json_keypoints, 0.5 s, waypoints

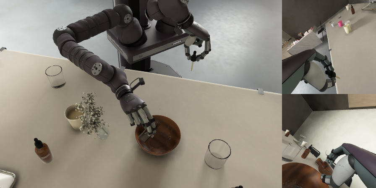R 735 -445 114, 74 3 -68, 68 -9 73, 28, tips 16 18 140, 23 61 141, 5 60 141, -9 37 57, -23 36 52. L 577 -133 203, 0 0 -100, -53 -85 0, 16, tips 15 -25 140, 24 -56 140, 7 -57 140, -9 -36 58, -23 -35 52. Camera 1112 -700 791, -59 35 -73, 51 86 -1
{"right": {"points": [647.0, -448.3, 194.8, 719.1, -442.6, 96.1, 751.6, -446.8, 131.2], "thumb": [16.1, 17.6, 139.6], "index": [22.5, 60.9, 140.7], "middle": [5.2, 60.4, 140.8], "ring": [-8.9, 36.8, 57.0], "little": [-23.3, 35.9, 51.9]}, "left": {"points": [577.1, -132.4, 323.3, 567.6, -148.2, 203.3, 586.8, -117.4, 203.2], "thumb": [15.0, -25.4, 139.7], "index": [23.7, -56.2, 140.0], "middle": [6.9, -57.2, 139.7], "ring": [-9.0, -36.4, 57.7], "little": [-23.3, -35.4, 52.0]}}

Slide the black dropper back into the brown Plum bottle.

{"right": {"points": [647.1, -448.2, 195.0, 724.2, -443.1, 101.7, 746.6, -446.0, 126.0], "thumb": [19.0, 59.0, 125.4], "index": [20.0, 39.9, 132.5], "middle": [5.7, 39.3, 130.4]}, "left": {"points": [577.2, -132.5, 323.3, 571.6, -142.0, 203.3, 582.9, -123.8, 203.2], "thumb": [16.5, -35.7, 137.6], "index": [22.4, -49.8, 137.4], "middle": [6.8, -53.4, 138.0], "ring": [-9.0, -36.5, 57.7], "little": [-23.4, -35.4, 52.0]}}
